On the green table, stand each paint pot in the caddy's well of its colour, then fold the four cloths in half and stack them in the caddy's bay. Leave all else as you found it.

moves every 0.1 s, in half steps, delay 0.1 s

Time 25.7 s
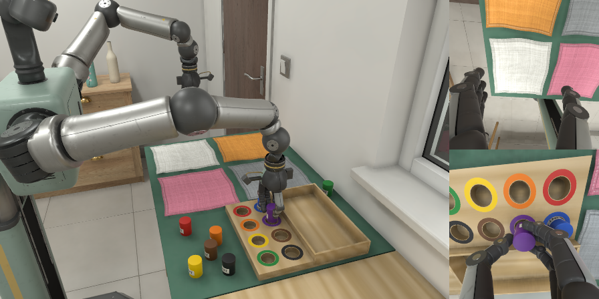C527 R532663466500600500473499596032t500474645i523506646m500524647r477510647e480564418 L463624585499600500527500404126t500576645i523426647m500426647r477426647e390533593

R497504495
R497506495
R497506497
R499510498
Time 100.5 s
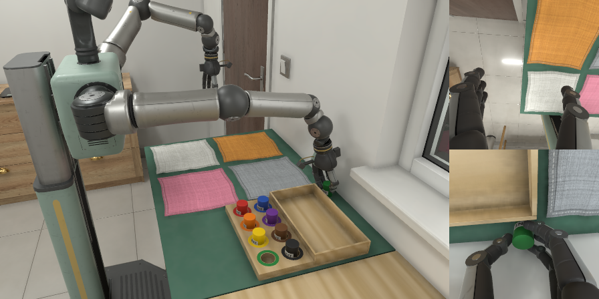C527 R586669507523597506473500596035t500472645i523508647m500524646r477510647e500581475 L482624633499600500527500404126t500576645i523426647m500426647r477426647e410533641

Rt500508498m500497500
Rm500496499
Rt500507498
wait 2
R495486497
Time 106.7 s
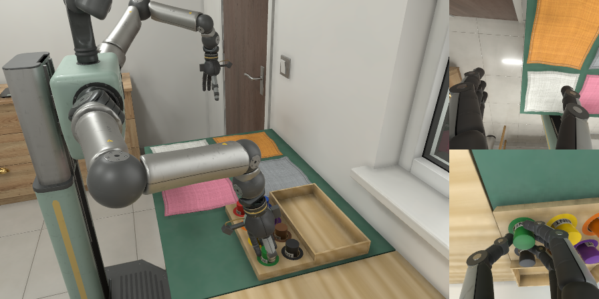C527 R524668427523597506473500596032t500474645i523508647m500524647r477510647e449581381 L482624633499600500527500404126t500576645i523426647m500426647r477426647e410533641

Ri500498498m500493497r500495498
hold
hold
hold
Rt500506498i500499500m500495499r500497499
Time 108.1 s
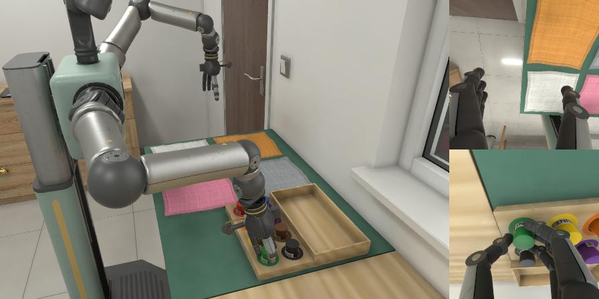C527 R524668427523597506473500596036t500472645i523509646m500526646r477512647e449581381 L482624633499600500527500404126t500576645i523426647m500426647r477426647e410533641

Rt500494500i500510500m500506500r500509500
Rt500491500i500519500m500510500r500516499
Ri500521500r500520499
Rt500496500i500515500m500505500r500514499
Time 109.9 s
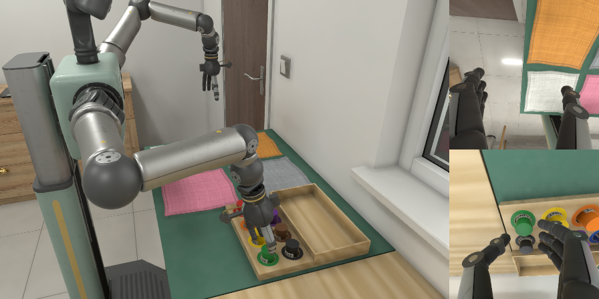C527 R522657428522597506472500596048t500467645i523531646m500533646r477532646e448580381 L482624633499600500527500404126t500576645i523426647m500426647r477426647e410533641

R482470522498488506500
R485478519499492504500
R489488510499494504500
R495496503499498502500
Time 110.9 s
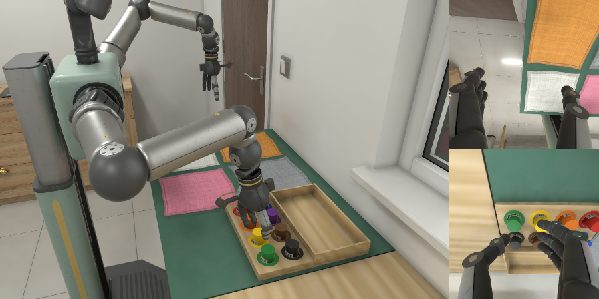C527 R519651432517598507464500593047t500467645i523531646m500532646r477532646e451578382 L482624633499600500527500404126t500576645i523426647m500426647r477426647e410533641

L488492515502492499500
L485492519502490499500e490492499
L482492522502488499500e485492500
L478490527502486499500e479494503
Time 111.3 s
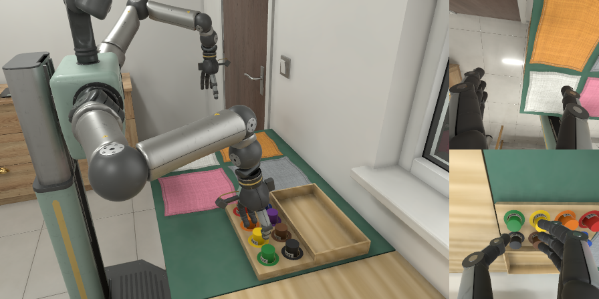C527 R519651432517598507464500593047t500467645i523531646m500532646r477532646e450578382 L480623636500600501532501405126t500576645i523426647m500426647r477426647e407533642

L475488531502484499500e474496503
L470486533501482496500e470494504
L465488536501480496500e465494505
L463488538503478497500e465496505
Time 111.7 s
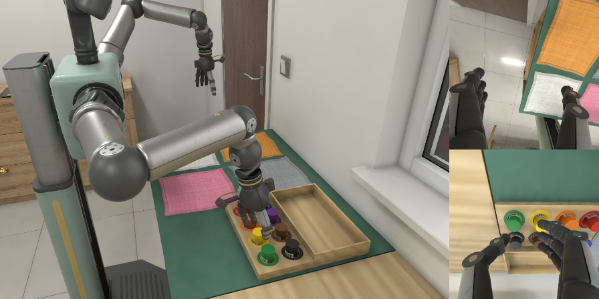C527 R519651432517598507464500593047t500467645i523531646m500532646r477532646e450578382 L476621642501600502543502410126t500576645i523426647m500426647r477426647e401532643

L461490537503476497500e464498505
L457492536501474496500e459500506
L455494536499472496500e457502507
L451496535499472496500e454506508
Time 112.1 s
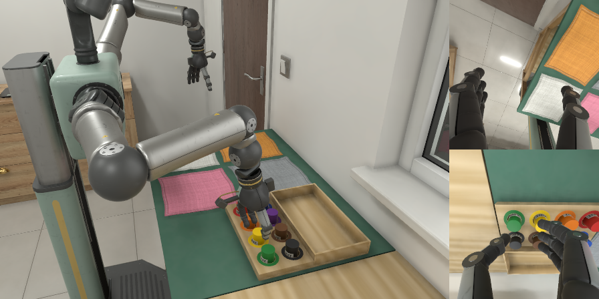C527 R519651432517598507464500593047t500467645i523531646m500532646r477532646e451578382 L467619651504600504559501419126t500576645i523426647m500426647r477426647e391531645

L450498532497472497500e452508508
L449504530495470497500e450512507
L448508525495468497500e448516507
L449512519495468497500e450520507
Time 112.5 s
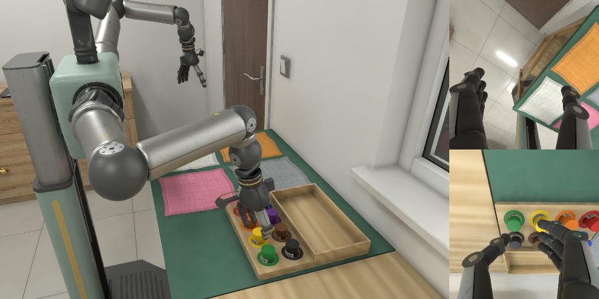C527 R519651432517598507464500593047t500467645i523531646m500532646r477532646e451578382 L456619659507600502578496437126t500576645i523426647m500426647r477426647e376535647

L451516514493468496500e450524509
L452522508491470495500e452528510
L456528501489470495500e454532508
L462530494486470496500
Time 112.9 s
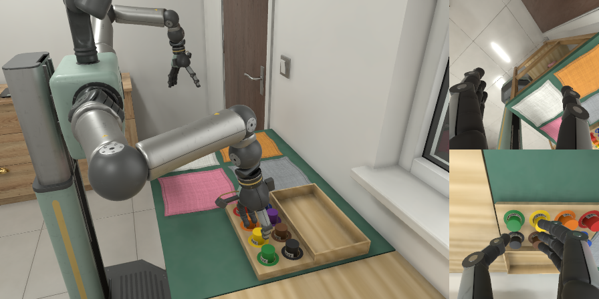C527 R519651432517598507464500593047t500467645i523531646m500532646r477532646e451578382 L445623661510599498590490458126t500576645i523426647m500426647r477426647e364541649

L466534487486472498500
L472536480486474498500
L481538472484474498500e472552513
L487538465482476497500e477558515
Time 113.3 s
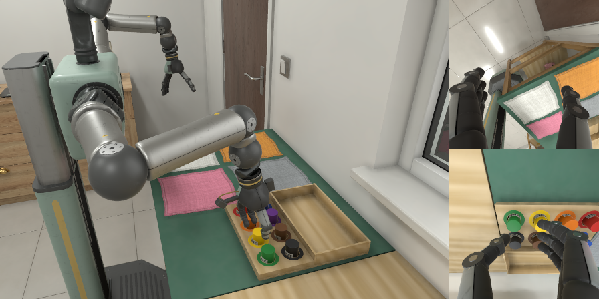C527 R519651432517598507464500593047t500467645i523531646m500532646r477532646e451578382 L440630658513599490596485477126t500576645i523426647m500426647r477426647e358548651

L492540459482480499500e484556514
L498538454484482500500e490556514
L504536447483482502500e496560515
L509534444483486502500e507554514
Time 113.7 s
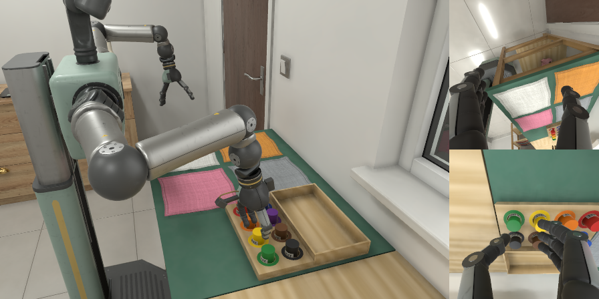C527 R519651432517598507464500593047t500467645i523531646m500532646r477532646e451578382 L438639650517597480598482495126t500576645i523426647m500426647r477426647e354561654

L514530442485488502500e513550514
L517526438485490502500e517548513
L518522434487492503500e521550514
L520518435488494505500e529542516
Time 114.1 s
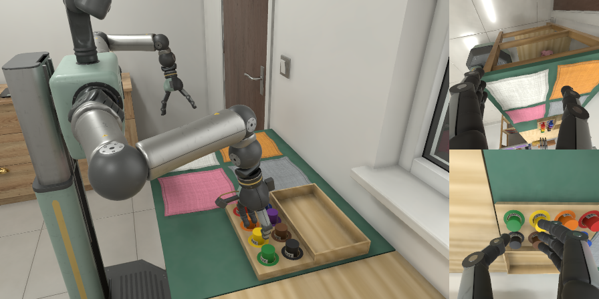C527 R519651432517598507464500593047t500467645i523531646m500532646r477532646e451578382 L441646637518594470598484507126t500576645i523426647m500426647r477426647e355572657

L520512435488496505500e538536514
L517512436490496506500e536530512
L518506441495498505500
L514504442497500505500
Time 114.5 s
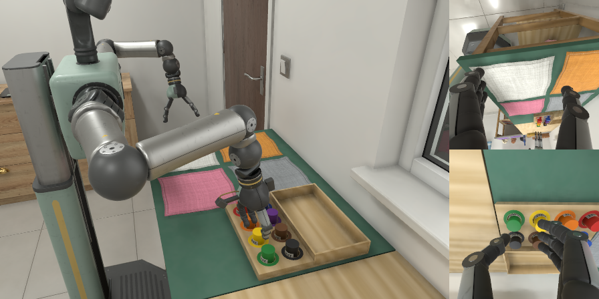C527 R519651432517598507464500593047t500467645i523531646m500532646r477532646e451578382 L446649622515592463599489513126t500576645i523426647m500426647r477426647e362580659

L513502445498500506500e543516509
L509500451500498506500
L508498456502500507500
L503498459504500507500e546506506
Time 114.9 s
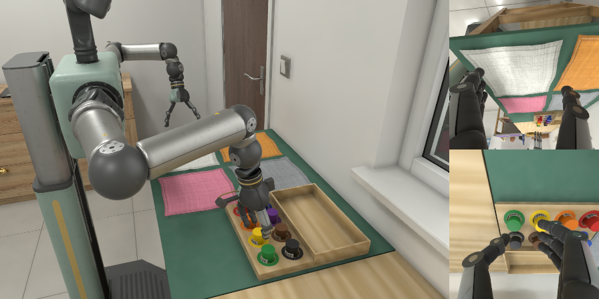C527 R519651432517598507464500593047t500467645i523531646m500532646r477532646e451577382 L449650610511592462599494514126t500576645i523426647m500426647r477426647e372583661

Re501508502 L501498467507500506500e539474502
L499496473509500506500e538462504
L497494474511498507500e544464499
L496492478512496507500e544462499
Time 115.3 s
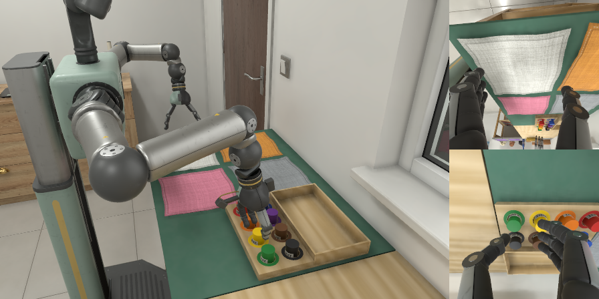C527 R519651432517598507464500593047t500467645i523531646m500532646r477532646e451579382 L449650603506594467599499514126t500576645i523426647m500426647r477426647e383580662

L495494488513498506500e535468499
L493496494511498505500e530472498
L492494498512496503500e526474495
L491494502514496504500e526470495
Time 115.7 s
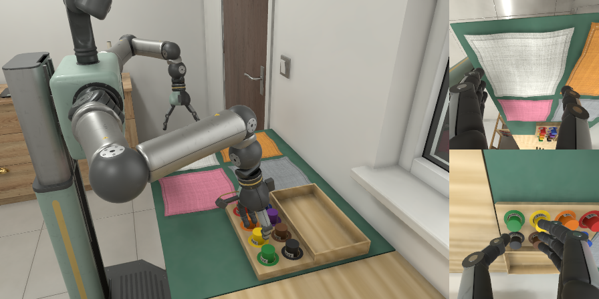C527 R519651432517598507464500593047t500467645i523531646m500532646r477532646e451578382 L448649600502597476599502516126t500576645i523426647m500426647r477426647e389573661

L490494506514496504500e522468494
L490494506512496503500e519470493
L490494508512494501500e515468492
L491494510512494501500e514472493
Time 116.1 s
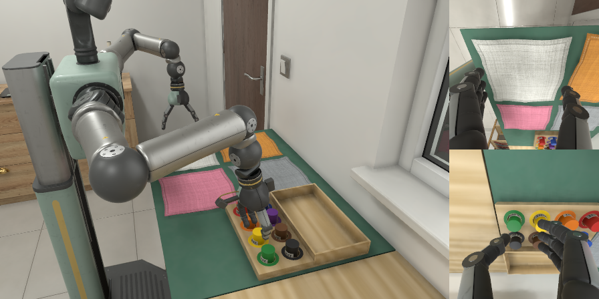C527 R519651432517598507464500593047t500467645i523531646m500532646r477532646e451579382 L447649601501599484598502519126t500576645i523426647m500426647r477426647e392568660

L491494510510496501500e513476491
L493494512510496501500e510476492
L493494512510494501500e508478494
L493494511508496502500e508480494
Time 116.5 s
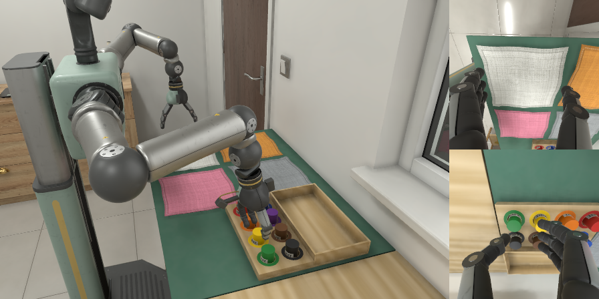C527 R519651432517598507464500593047t500467645i523531646m500532646r477532646e451579382 L445648604501600493597501523126t500576645i523426647m500426647r477426647e394562659

L494494509506496502500e505482495
L494494507506496500500e505484495
L494496507e503488495
L495498505502498501500
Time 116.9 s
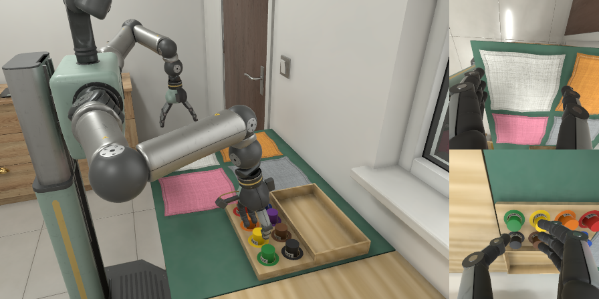C527 R519651432517598507464500593047t500467645i523531646m500532646r477532646e451579382 L444647606500600498596500526126t500576645i523426647m500426647r477426647e395558657

L497498503502498501500
hold
hold
hold
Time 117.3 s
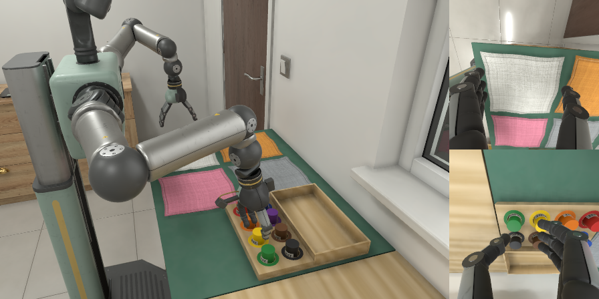C527 R519651432517598507464500593047t500467645i523531646m500532646r477532646e451578382 L444646607500600500596500527126t500576645i523426647m500426647r477426647e395557657

hold
hold
L496498501
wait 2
R491500518500494500500 L498502501
R481500538498488501500 L498504501t500498500i500502500m500502500r500502500
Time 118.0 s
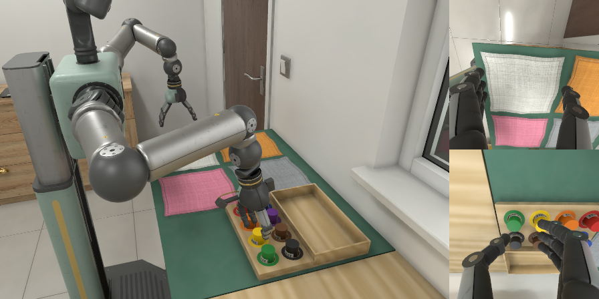C527 R519651432517598507464500593047t500467645i523531646m500532646r477532646e451578382 L444646607500600500596500527126t500576645i523426647m500426647r477426647e395558657

R474500559497480503500 L498506501t500495500i500505500m500505500r500505500
R467502576497474503500e537474522 L498508499t500492500i500508500m500508500r500508500
R464502581497472503500 L498510499t500490500i500510500m500510500r500510500
R462500581497474503500 L498508501t500490500i500511500m500511500r500511500
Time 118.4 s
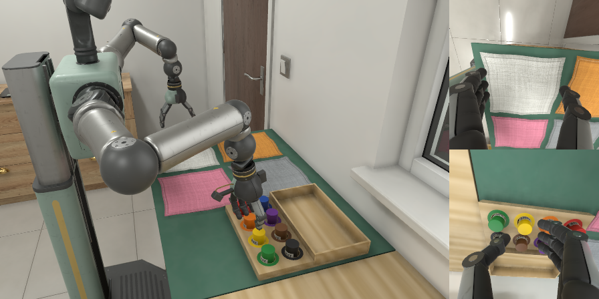C527 R514652444514599507451501587047t500467645i523531646m500531646r477532646e456575385 L443648607500600500596500527122t500571645i523431647m500431647r477431647e395558657

R462502581497474505500 L498508501t500491500i500511500m500511500r500511500
R462502581497472505500 L498508499t500493500i500511500m500511500r500511500
R464502581497472503500 L498508499t500494500i500511500m500511500r500511500
R464502581497472503500e556460561 L498508499t500494500i500511500m500511500r500511500
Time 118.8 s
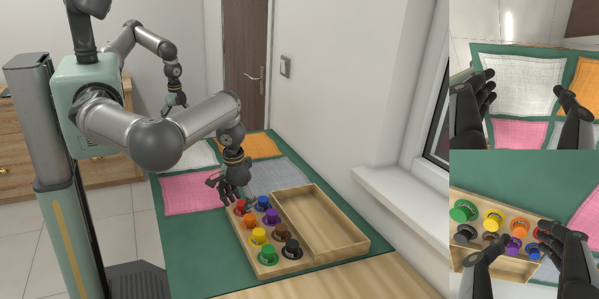C527 R506652462509599506434501575047t500467645i523531646m500531646r477532646e468569393 L443650607500600500596500527098t500560646i523444647m500444647r477444647e395559657

R462502581497472503500e554450568 L498508499501502498500t500493500i500511500m500511500r500511500
R462502579499474504500e551460574 L498508501t500492499i500511500m500511500r500511500
R462502579498474506500e550472576 L496508501500500500500t500491499i500512500m500512500r500512500
R464502579497472505500 L498508499t500490500i500512500m500512500r500512500
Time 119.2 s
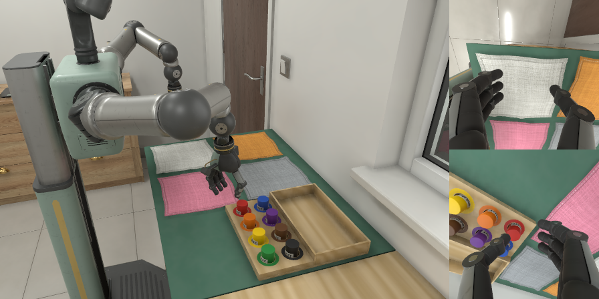C527 R498653480506600505420502560047t500467645i523531646m500532646r477532646e480560408 L443652607500600500596500526079t500554646i523457647m500457647r477457647e396560658

R462504579498472501500 L499508498t500490500i500505500m500505500r500505500
R461506576499474502500 L499508498t500490500i500505500m500505500r500505500
R459504574499472502500 L499508498t500490500
R460504572500472500500e528490590 L498508499t500490500
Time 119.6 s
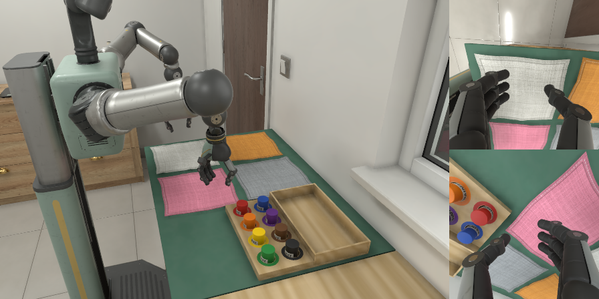C527 R490654497502600503409501542047t500467645i523531646m500531646r477532646e490556427 L443654607500600500596500527059t500543645i523467647m500467647r477467647e397561658

R460504572500474500500e521486591 L498508499t500498499i500503499m500503499r500503499
R459504574500474500500 L498508499t500493499i500505499m500505499r500505499
R459504574500472500500 L498508499t500498500i500500499m500500499r500500499
R458506572498472501500 L499508498t500497500i500499500m500499500r500499500
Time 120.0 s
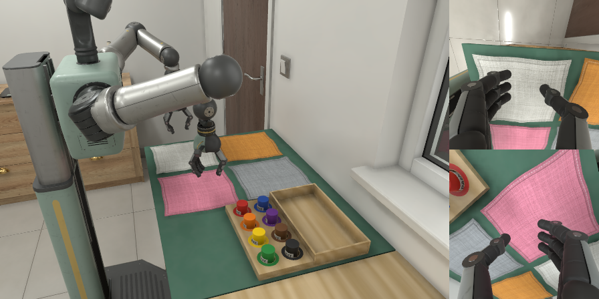C527 R482656514502600503402501522047t500467645i523531646m500531646r477532646e496554447 L443656607500600500596500527048t500536645i523471646m500471646r477471646e397562658

R460506570498472501500 L499508498t500498500
R460506570500474500500 L499508498
R460504572500474500500e493502587 L499508498
R458504572500472500500e487498588 L499506498
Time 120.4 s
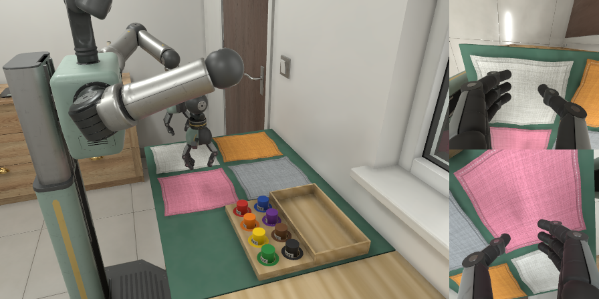C527 R473657530501600501400501501047t500467645i523531646m500531646r477532646e497555467 L443658607500600500596500527046t500533645i523470646m500470646r477470646e398563658

R459504570500472500500e482500584 L499506498
R460504570500474500500e478504583 L499508498
R466506563500478500500 L499508498
R469510554500484500500 L499508498
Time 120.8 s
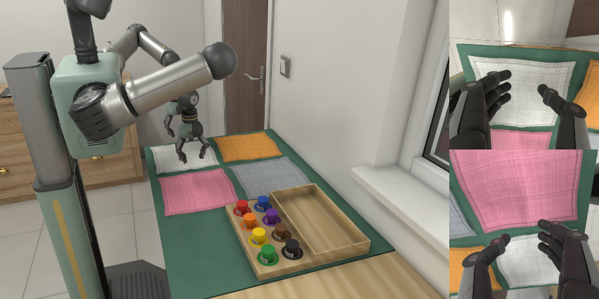C527 R465658547500600500402500480047t500467645i523531646m500531646r477532646e493555487 L443660607500600500596500527045t500533645i523470646m500470646r477470646e399563658

R477514539500492500500 L499508498
R484514529 L499508496
R487514524 L499508496
R487514524 L499508498
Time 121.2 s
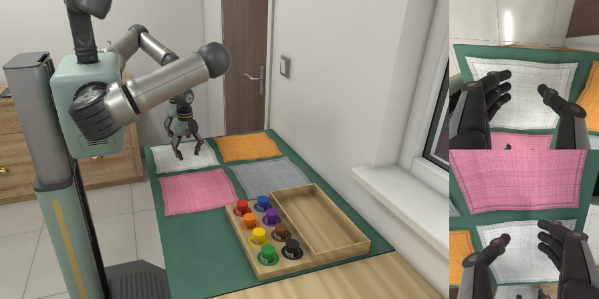C527 R460661557500600499404500473047t500467645i523531646m500531646r477532646e489557498 L443663607500600500596500527045t500533645i523470646m500470646r477470646e400564658

R488512520 L499506498
R490508514 L499504498
R494504507 L499502498
hold
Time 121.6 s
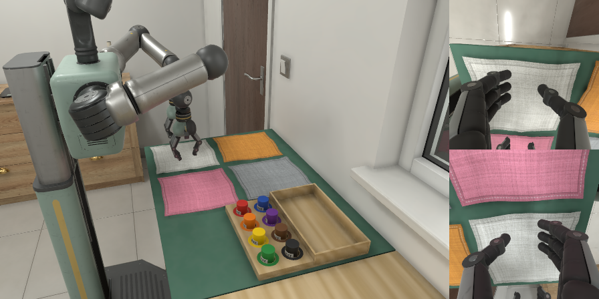C527 R458664562500600499404500473047t500467645i523531646m500531646r477532646e487560503 L443664607500600500596500527045t500533645i523470646m500470646r477470646e400565658

hold
hold
hold
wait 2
R500498494 L499496496
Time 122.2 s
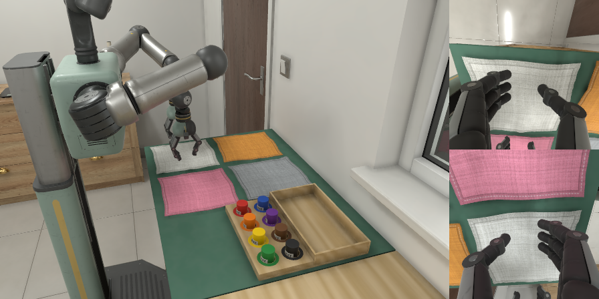C527 R457665562500600500404500473047t500467645i523531646m500531646r477532646e487560503 L443665607500600500596500527045t500533645i523470646m500470646r477470646e400565658

hold
hold
hold
R499504498 L499504498
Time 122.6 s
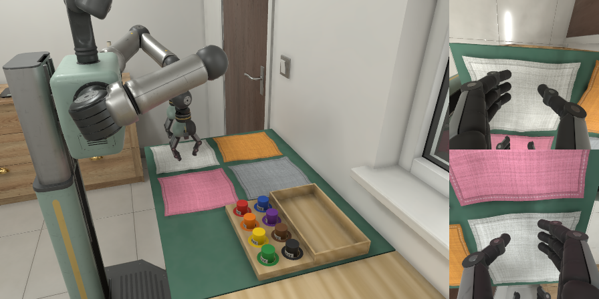C527 R457665561500600500404500473047t500467645i523531646m500531646r477532646e487560503 L444664607500600500596500527045t500533645i523470646m500470646r477470646e401565658

R501512498 L499512498e504500501
R501518498 L497518497e506502500
R501522498 L497522497
R501524498 L495526497
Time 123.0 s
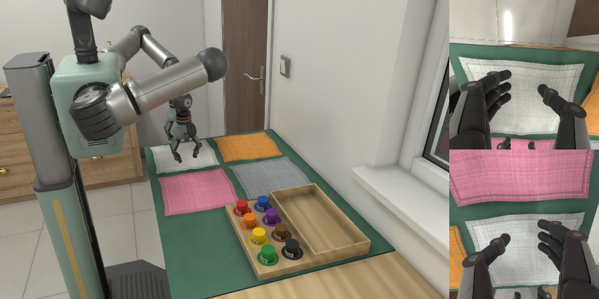C527 R458668561500600500404500473047t500467645i523531646m500531646r477532646e488562504 L443668607500600500596500527045t500533645i523470646m500470646r477470646e402566658

R500524500501500502500 L495526497e505522503
R500522500 L497520497i500499500e503524503
R501518498500500500500 L497518497e501518504
R499512496 L499512498m500499500e499514504
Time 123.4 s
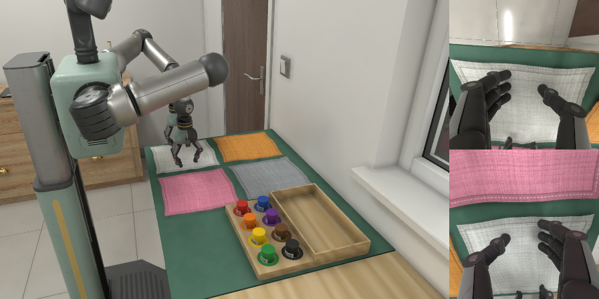C527 R458673562499600500404499473047t500467645i523531646m500531646r477532646e488565504 L443673606500600500596500527045t500533645i523470646m500470646r477470646e403569658

R499508498 L499508498
R499506498 L499506498r500499500
R499506498 L499504498
R499504498 L499504498
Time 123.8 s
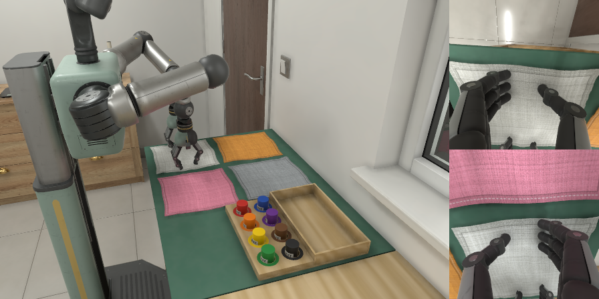C527 R458675562500600500404500473047t500467645i523531646m500532646r477532646e488567505 L443675606500600500596500527046t500533645i523469646m500469646r477470646e403571658

R499502498
L498500499e495510503
hold
hold
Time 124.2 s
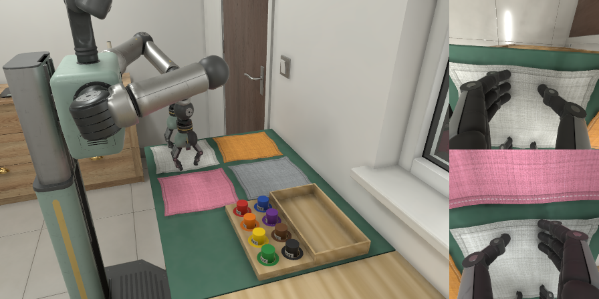C527 R458676561500600500404500473047t500467645i523531646m500531646r477532646e488567505 L442676606500600500596500527046t500533645i523469646m500469646r477469646e403572659

hold
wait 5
R499500498 L499500498
R499502498 L499502498
L499502498
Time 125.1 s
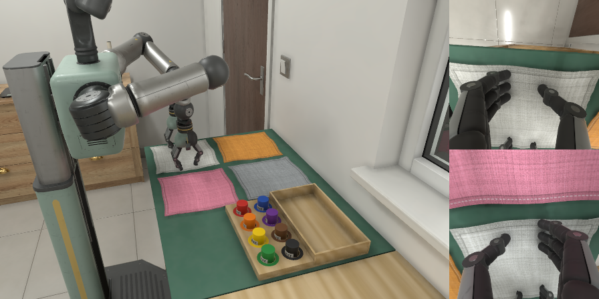C527 R458676561500600500404500473047t500467645i523531646m500531646r477532646e488568505 L442676606500600500596500527046t500533645i523469646m500469646r477469646e403573659

hold
Li500500501
Lm500500501r500500501
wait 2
Rt500503499i500498500m500497500r500497500
R498502499t500507499i500497500 Lt500496500i500502500m500502500r500502500
Rt500513497i500494499m500494499r500494499 Lt500499500
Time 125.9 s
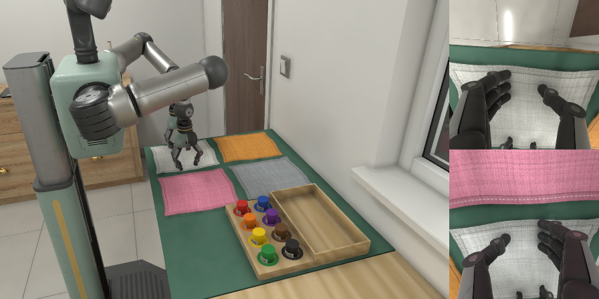C527 R458676562500600500404500473045t500468645i523531646m500530646r477531646e488568505 L442676606500600500596500527046t500533645i523470647m500470647r477470647e403573659

R499500498t500517496i500491499m500493499r500493499 Lt500498500
Rt500515496i500491499m500492499r500492499 Lt500494499i500504499m500505499r500504499
R501500498t500495502i500499501m500500501r500501501 Lt500497500i500503500m500503500r500503500
Ri500502501m500503501r500503501 Lt500495499m500504499r500503499
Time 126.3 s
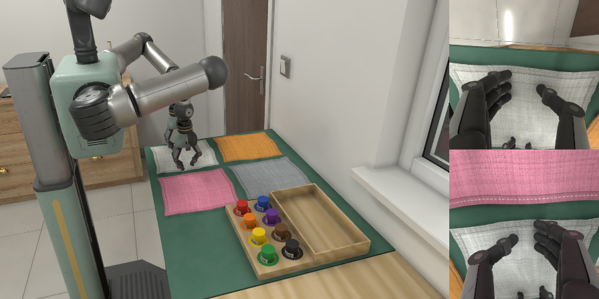C527 R458677561500600500404500473023t500482642i523524646m500523646r477523645e488568505 L442676606500600500596501527040t500529644i523471646m500472647r477471646e403573659

Ri500504501 Lt500500501i500501500m500501500r500501500
Lt500499500m500501500
Rt500496501i500504501 Lt500502500i500502500
Rt500496501m500502501 Lt500501500i500503500r500501500
R499498498t500495501i500504501 L499498498500500500500
Li500504500
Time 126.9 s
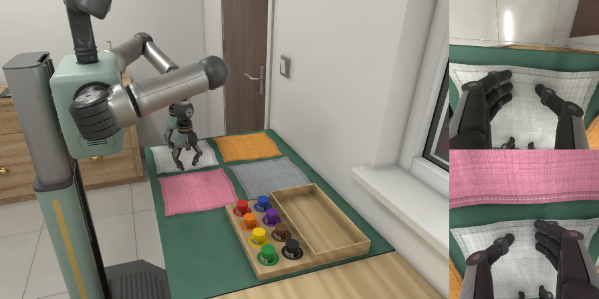C527 R458676562500600500404500473035t500474645i523526646m500526646r477527646e488568505 L442676606500600500596500527038t500528645i523471646m500473646r477472646e404573659

Rt500496500m500502500
R499500498 Li500501500
hold
R499502498t500499500 L499500498
